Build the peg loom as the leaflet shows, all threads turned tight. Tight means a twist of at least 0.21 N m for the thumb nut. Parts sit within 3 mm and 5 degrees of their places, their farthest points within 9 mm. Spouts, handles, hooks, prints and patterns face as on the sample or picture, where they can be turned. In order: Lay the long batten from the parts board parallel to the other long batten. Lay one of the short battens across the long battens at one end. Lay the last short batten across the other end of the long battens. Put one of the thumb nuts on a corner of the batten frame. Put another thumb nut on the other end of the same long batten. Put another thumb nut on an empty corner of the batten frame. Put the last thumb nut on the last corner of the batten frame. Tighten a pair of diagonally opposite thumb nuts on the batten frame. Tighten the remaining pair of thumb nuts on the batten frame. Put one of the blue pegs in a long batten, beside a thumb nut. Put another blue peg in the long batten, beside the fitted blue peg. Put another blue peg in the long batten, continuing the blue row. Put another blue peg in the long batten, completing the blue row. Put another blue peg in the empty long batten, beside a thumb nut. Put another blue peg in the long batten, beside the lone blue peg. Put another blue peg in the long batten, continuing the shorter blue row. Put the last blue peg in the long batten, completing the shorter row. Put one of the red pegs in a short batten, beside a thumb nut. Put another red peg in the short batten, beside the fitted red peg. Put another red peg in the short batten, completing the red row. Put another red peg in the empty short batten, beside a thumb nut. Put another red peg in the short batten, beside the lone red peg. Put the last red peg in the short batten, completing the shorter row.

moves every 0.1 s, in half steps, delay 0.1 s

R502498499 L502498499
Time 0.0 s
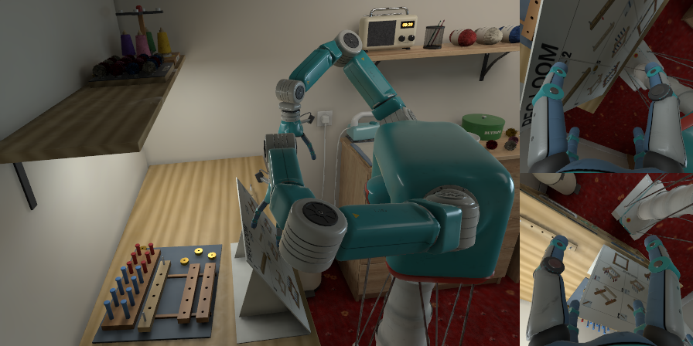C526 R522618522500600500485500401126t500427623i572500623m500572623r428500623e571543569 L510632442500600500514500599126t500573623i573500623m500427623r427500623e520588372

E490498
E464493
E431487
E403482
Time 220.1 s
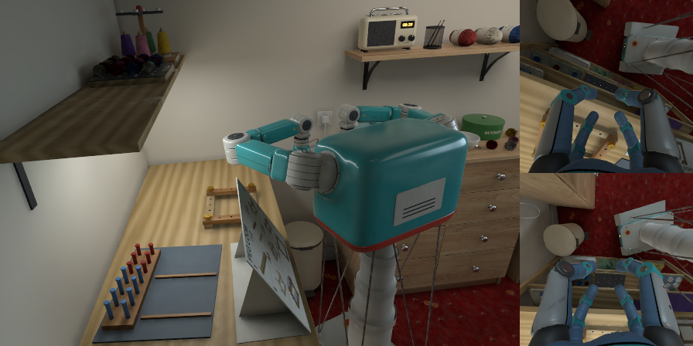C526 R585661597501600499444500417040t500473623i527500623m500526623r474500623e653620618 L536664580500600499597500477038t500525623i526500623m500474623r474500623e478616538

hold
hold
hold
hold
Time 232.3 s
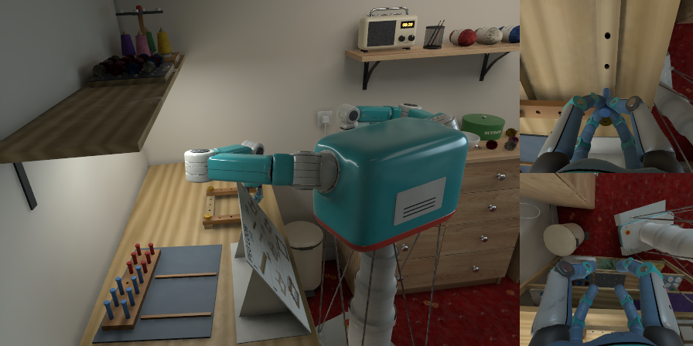C526 R585661597500600499444500417040t500473623i527500623m500526623r474500623e653620618 L487681557497600497563504577006t500508622i510500622m500489622r490500622e452612498

L499510498
L499516498
L499514498
hold
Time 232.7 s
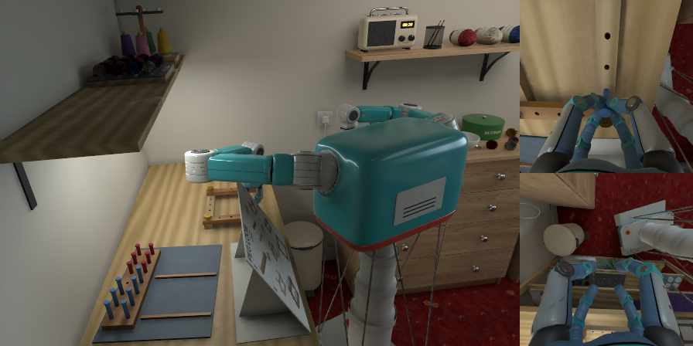C526 R585661597500600499444500417040t500473623i527500623m500526623r474500623e653620618 L487682557497600497563504577006t500508622i510500622m500489622r491500621e452613498

hold
Le501496502
Le502482508
Le503472511
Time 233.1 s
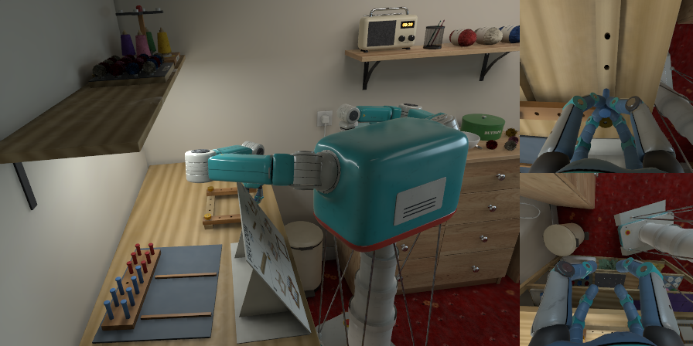C526 R585661597500600499444500417040t500473623i527500623m500526623r474500623e653620618 L487682557497600497563504577006t500508622i510500622m500489622r491500621e452612498

Le503468511
Re500502500 Le505468511
hold
hold
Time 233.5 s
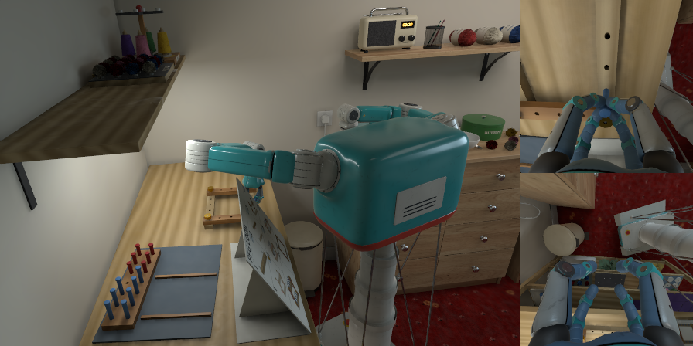C526 R585661597500600499444500417040t500473623i527500623m500526623r474500623e653619618 L487682557497600497563504577006t500508622i510500622m500489622r491500621e453604500

hold
L499504498t500490494i485500491m500517490r513500493
L499496498t500497499i495500498m500505498r504500499
L499494498t500501500i501500500m500499500r499500500
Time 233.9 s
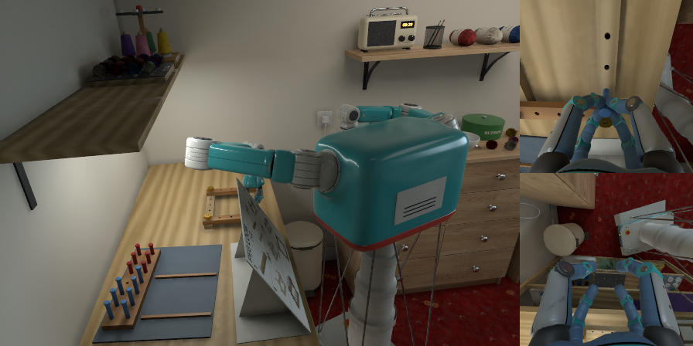C526 R585661597500600499444500417040t500473623i527500623m500526623r474500623e653620618 L487681557497600497563504577006t500508622i510500622m500489622r490500622e453604501

L499490498t500502500i502500500m500498500r498500500
L501476498t500503499i503500499m500497499r497500499
L499458498t500505499i504500499m500496499r496500499e500476492
L494438495t500509500i507500500m500493500r492500500e499462482
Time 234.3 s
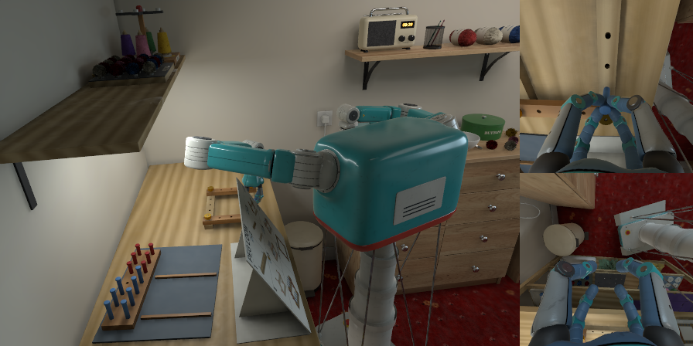C526 R585661597501600499444500417040t500473623i527500623m500526623r474500623e653620618 L487679557497600497563504577013t500512623i514500623m500485623r487500622e453603500

R501498498 L487428485i506500501m500495501r493500501
L472446471t500505501i504500501m500497501
L453470456r498500501
L435488438
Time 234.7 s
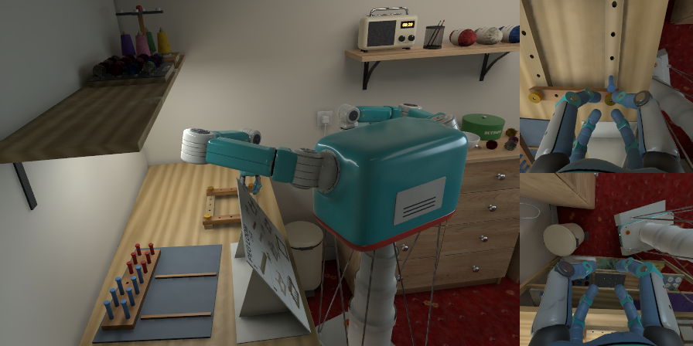C526 R585661597501600499444500417040t500473623i527500623m500526623r474500623e653620618 L483667554497600497563504577027t500520623i520500623m500480623r481500622e452595494

L424496429
L421498426502498499500
L421498424
L421498424
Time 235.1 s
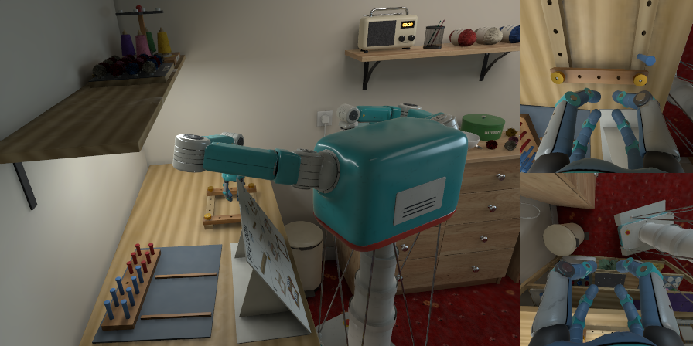C526 R585661597501600499444500417040t500473623i527500623m500526623r474500623e653620618 L468666540497600498563503578027t500521623i520500623m500480623r480500623e451593474

L422498423499500498500
L424498421
L424498421
L426498420502500499500
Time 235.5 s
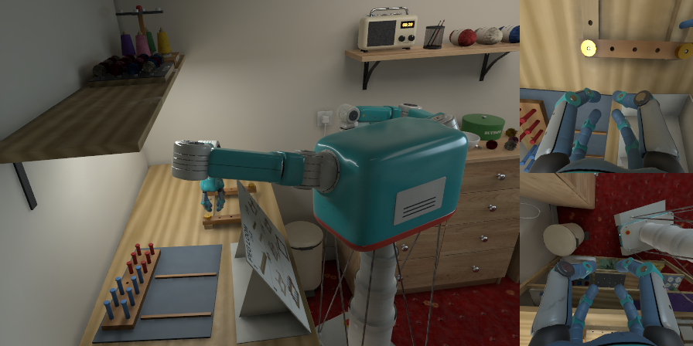C526 R585661597501600499444500417040t500473623i527500623m500526623r474500623e653620618 L451666523499600498563503578027t500521623i520500623m500480623r480500623e455590455

L427498418
L428498415
L430498414
L432498414500500500500
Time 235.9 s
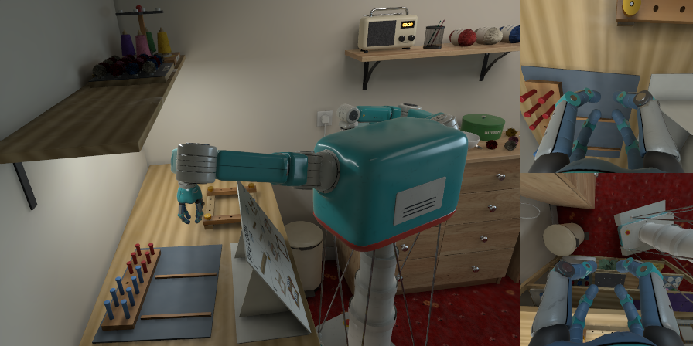C526 R585661597501600499444500417040t500473623i527500623m500526623r474500623e653620618 L435666505499600499562501578027t500521623i520500623m500480623r480500623e461586443

L434498413e519496471
L435498411e515500474
L435498411502500499500
L435498411
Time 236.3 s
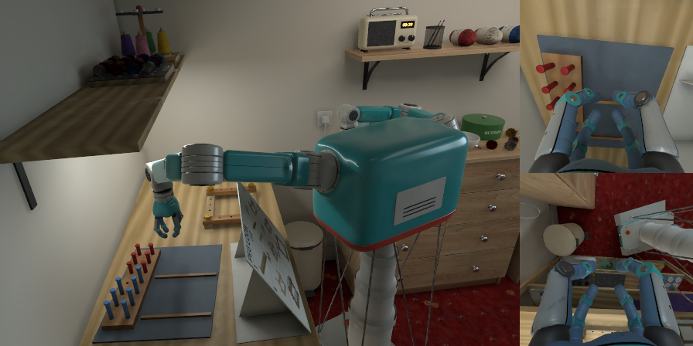C526 R585661597500600499444500417040t500473623i527500623m500526623r474500623e653620618 L420666486499600499562501578027t500521623i520500623m500480623r480500623e466585437

L437498410500500500500
L444502419
L451510429
L467532452500500500500
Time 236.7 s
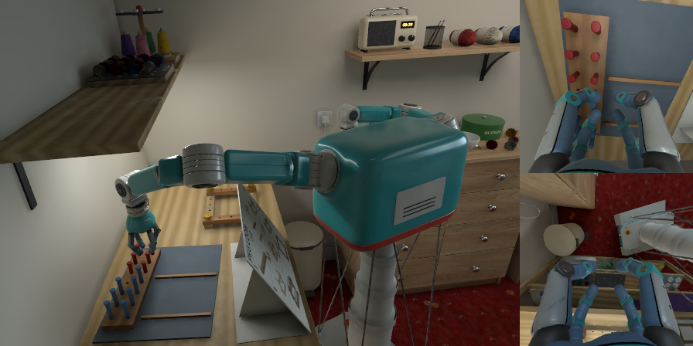C526 R585661597500600499444500417040t500473623i527500623m500526623r474500623e653620618 L407666468500600500562500578027t500521623i520500623m500480623r480500623e466585436

L482552476
L493554492
L499542498
L502522499
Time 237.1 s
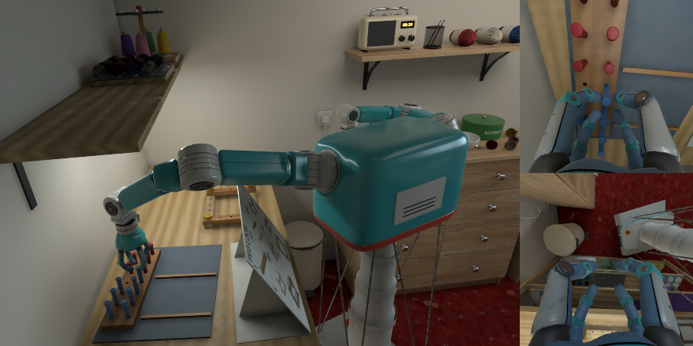C526 R585661597501600499444500417040t500473623i527500623m500526623r474500623e653620618 L402675461500600500562500578027t500521623i520500623m500480623r480500623e462588440

hold
hold
hold
hold
hold
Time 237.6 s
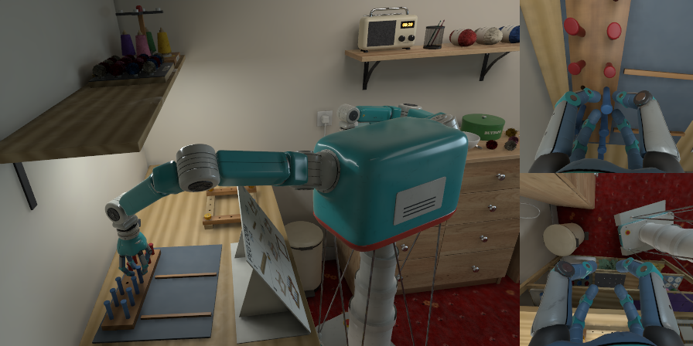C526 R585661597501600499444500417040t500473623i527500623m500526623r474500623e653620618 L402679461500600500562500578027t500521623i520500623m500480623r480500623e462588441

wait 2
L500500500t500495500i496500500m500504500r505500500
hold
L502500499t500495500m500504500r505500500
Lt500495500i496500500m500504500r505500500
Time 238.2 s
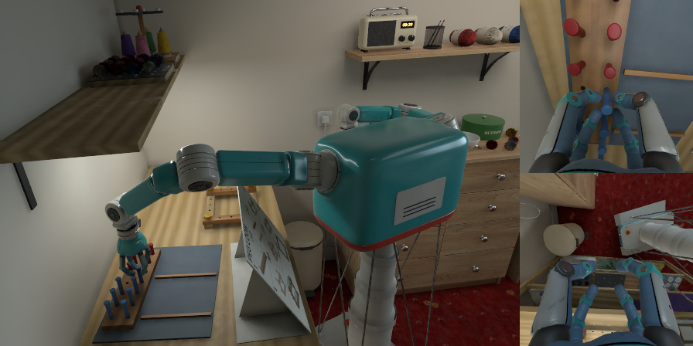C526 R585661597501600499444500417040t500473623i527500623m500526623r474500623e653620618 L402679461500600500562500578022t500517623i518500623m500482623r483500623e461589442

Lt500495500i496500500m500504500r505500500
Lt500495500i496500500m500505500r505500500
Lt500496500i496500500m500505500r505500500
L500494500i496500500m500505500
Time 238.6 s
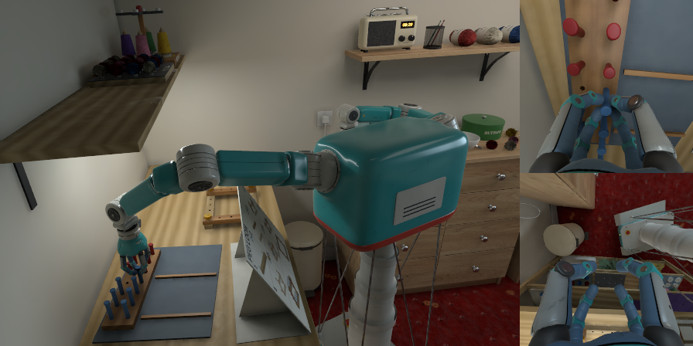C526 R585661597501600499444500417040t500473623i527500623m500526623r474500623e653620618 L402679461500600500562500578012t500511623i514500623m500486623r488500623e461589441

L499480498t500497498i496500498m500505497r505500497
L500462500t500491495i488500493m500513492r514500492
L503440503t500486491i481500487m500520486r521500486
L509426508t500486491i480500487m500521487r521500486
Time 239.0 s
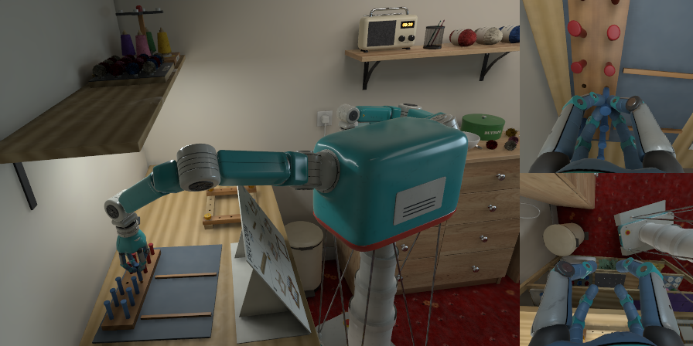C526 R585661597501600499444500417040t500473623i527500623m500526623r474500623e653620618 L402675461500600500562500578008t500510623i512500623m500488623r490500623e463588440

L521440521t500485490i479500486m500522486r522500485
L535464540
L548484563m500522485e511498486
L559494576
